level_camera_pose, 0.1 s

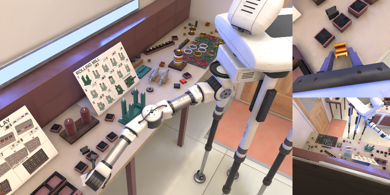R -254 1091 684, -23 76 61, 92 -2 38, 44. Base. Camera 1110, 0 66 75, 100 0 0
R437773421477576561592498538044 B500500500

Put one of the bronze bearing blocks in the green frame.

R437773421477576561592498538004
